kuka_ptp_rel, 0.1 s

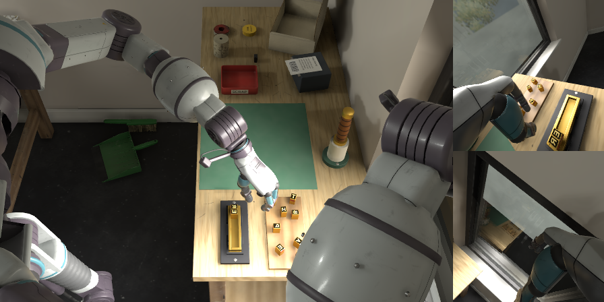R joints 97 48 -60 94 -114 92 -142, 756 -277 590, 0 0 -100, 100 0 0, 119, tips 21 -14 152, 30 130 154, 6 130 155. L joints 51 50 -68 114 45 -52 21, 565 97 88, 0 0 -100, -73 68 0, 15, tips 21 -34 153, 23 -83 155, 9 -54 92. Torso joints 567. Base. Camera 344 -610 1244, 12 61 -78, 98 -18 1

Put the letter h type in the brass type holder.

L: PTP_REL {A1 1.96, A2 -0.52, A3 -1.10, A4 -2.52, A5 6.31, A6 1.08, A7 -8.38}
L: GRIP(14.5)
